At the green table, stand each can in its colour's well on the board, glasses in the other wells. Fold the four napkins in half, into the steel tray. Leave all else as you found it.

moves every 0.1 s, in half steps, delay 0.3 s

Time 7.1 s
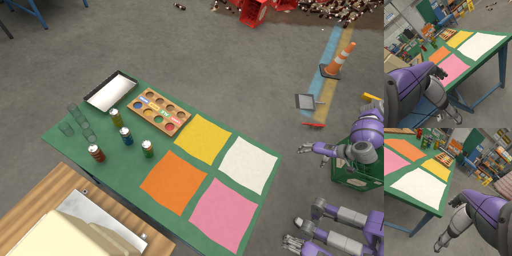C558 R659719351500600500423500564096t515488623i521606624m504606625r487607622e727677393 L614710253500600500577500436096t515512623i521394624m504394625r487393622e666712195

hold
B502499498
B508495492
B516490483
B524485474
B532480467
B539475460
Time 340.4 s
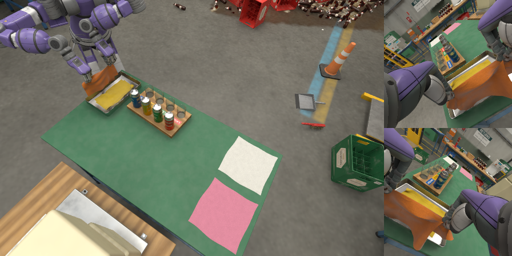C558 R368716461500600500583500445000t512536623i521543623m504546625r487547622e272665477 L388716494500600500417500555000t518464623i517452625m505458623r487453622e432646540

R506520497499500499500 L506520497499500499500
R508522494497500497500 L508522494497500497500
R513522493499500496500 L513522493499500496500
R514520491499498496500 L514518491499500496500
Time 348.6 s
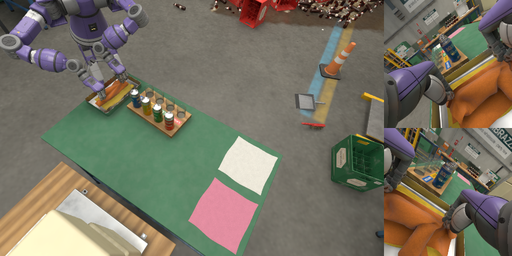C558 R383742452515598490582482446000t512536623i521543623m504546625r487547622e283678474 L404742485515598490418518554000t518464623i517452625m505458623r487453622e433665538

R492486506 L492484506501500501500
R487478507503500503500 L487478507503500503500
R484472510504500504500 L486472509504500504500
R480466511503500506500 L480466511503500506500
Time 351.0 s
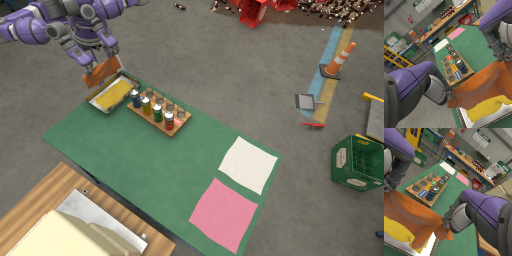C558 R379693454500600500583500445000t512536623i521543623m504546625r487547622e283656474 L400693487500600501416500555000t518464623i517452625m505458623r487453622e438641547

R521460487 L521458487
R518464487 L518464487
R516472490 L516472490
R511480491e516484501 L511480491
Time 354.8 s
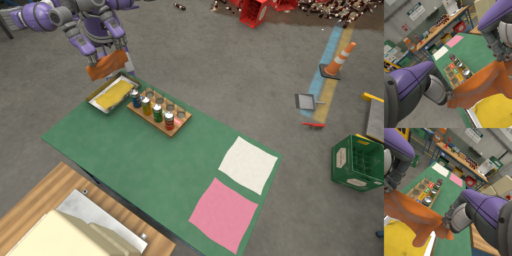C558 R390678453500600500577500436000t512536623i521544623m504546625r487547622e301648488 L414678484501600500424501565000t518464623i517452625m505458623r487453622e453635549

B504537470
B504537470
B504538470
B505539469
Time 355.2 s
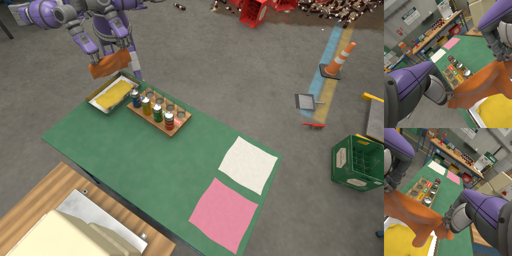C558 R392678456500600500571500430000t512536623i521544623m504546625r487547622e306648499 L419678484501600500429501571000t518464623i517452625m505458623r487453622e463635546

B505540468
B504539469
B504540469
B504539469
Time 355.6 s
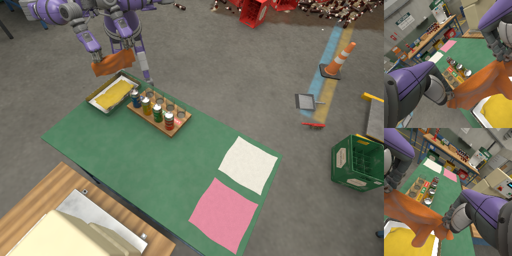C558 R395678459501600500564500423000t513536623i521544623m504546625r487547622e313648509 L424678485501600500436501577000t518464623i517452625m505458623r487453622e474635542

B504538470
B504537471
B504537471
B504536471
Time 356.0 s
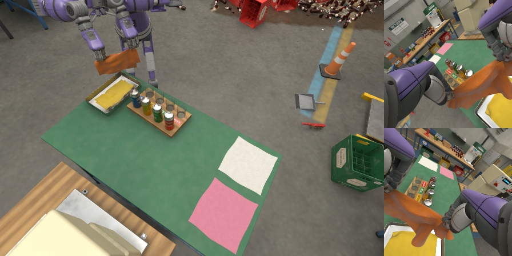C558 R398678462500600500557500418000t513536623i521544623m504546625r487547622e322648520 L430678485501600500444501583000t517464623i517452625m505459623r487453622e484635537

B504534472
B504532474
B504531475
B503528478
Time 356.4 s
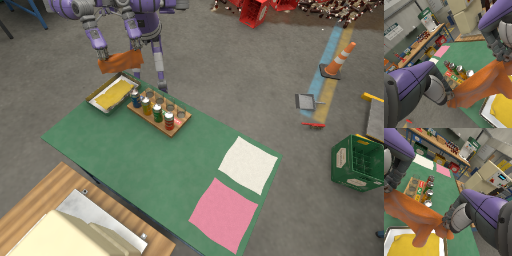C558 R402678464500600500549500413000t513536623i521544623m504546625r487547622e330648529 L435678484501600500452501587000t517464623i517452625m505459623r487453622e494635531

B502526479
B502524481
B502522483
B502520485
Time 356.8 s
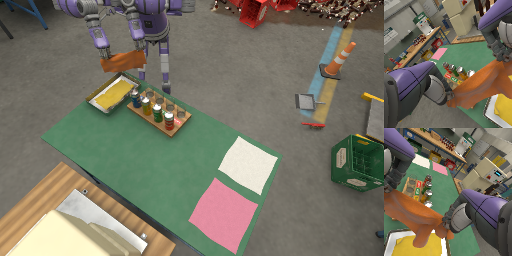C558 R404678466500600500542500409000t513536623i521544623m504546625r487547622e338648535 L439678483501600500458500591000t517464623i517452625m505459623r487453622e501635526

B502517486
B502514489
B501511491
B500508493
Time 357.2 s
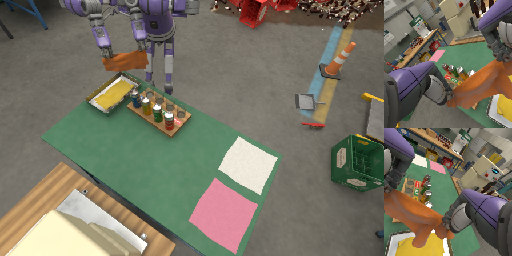C558 R407678467500600500537500407000t513536623i521544623m504546625r487547622e344648540 L442678483501600500463501593000t517464623i517452625m505459623r487453622e507635522

B500505496
B500503498
hold
B501502499
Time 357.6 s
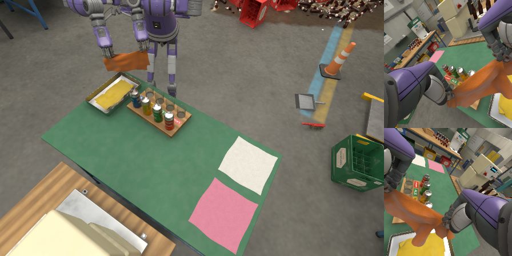C558 R408678467500600500535500406000t513536623i521544623m504546625r487547622e347648542 L444678482501600500466500594000t517464623i517452625m505459623r487453622e509635519

B502504499
B503507498
B503509497
B504511495
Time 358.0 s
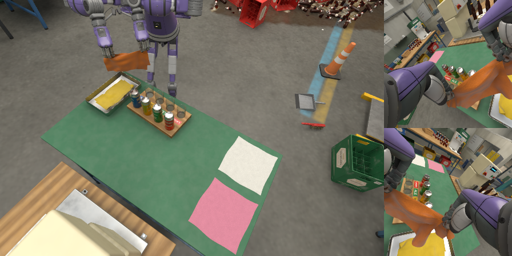C558 R408678468500600500534500406000t513536623i521544623m504546625r487547622e348648543 L444678482501600500466501594000t517464623i517452625m505459623r487453622e510635519

B505512495
B506514494
B506516494
B507518493
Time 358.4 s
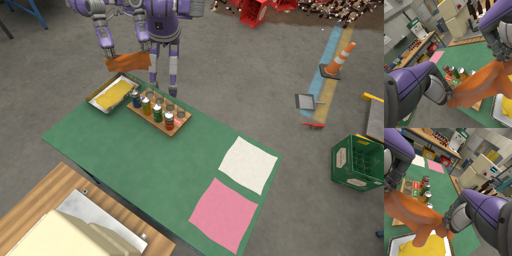C558 R410678466500600500533500406000t513536623i521544623m504546625r487547622e351648542 L446678480501600500467501594000t517464623i517452625m505459623r487453622e512635517

B508520492
B508521491
B509523491
B510525490
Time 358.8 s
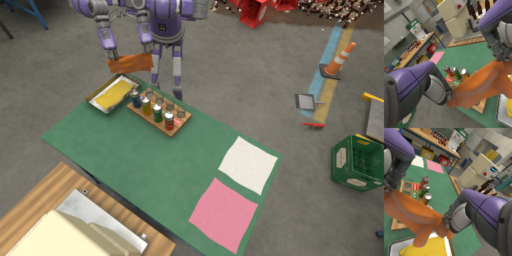C558 R414678464500600500532500405000t513536623i521544623m504546625r487547622e356648541 L450678477501600500469501595000t517464623i517452625m505459623r487453622e517635512

B510527489
B511528488
B511529489
B512531488
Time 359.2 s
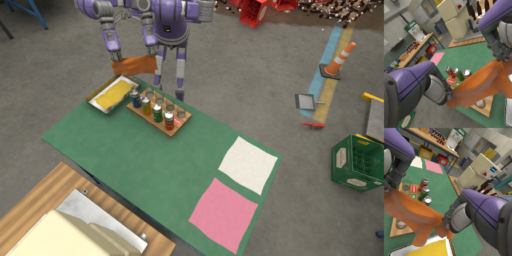C558 R419678461500600500529500404000t513536623i521544623m504546625r487547622e364648539 L456678473501600500472501596000t517464623i517452625m505459623r487453622e524635506

B513532487
B513533487
B513534486
B514535486
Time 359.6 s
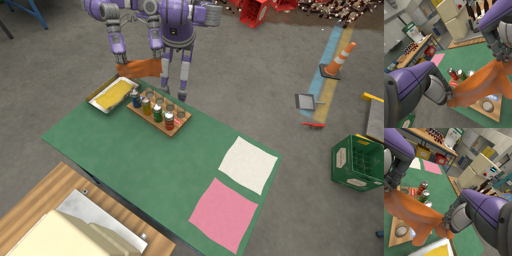C558 R427678456500600500525500403000t514536623i521544623m504546625r487547622e374648536 L464678467501600500475501597000t517464623i517452625m505459623r487453622e533635498

B514536486
B515537485
B515538484
B515538485
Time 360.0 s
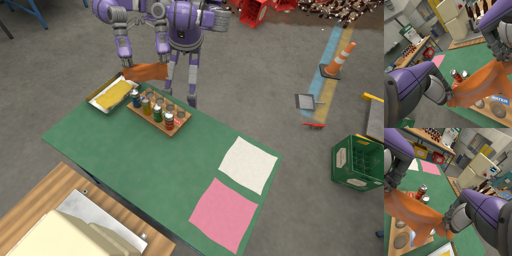C558 R435678450500600500521500402000t514536623i521544624m504546625r487547622e386648533 L473678460501600500479501598000t517464623i517452625m505459623r487453622e543635487

B515538485
B516539484
B516540484
B516541484
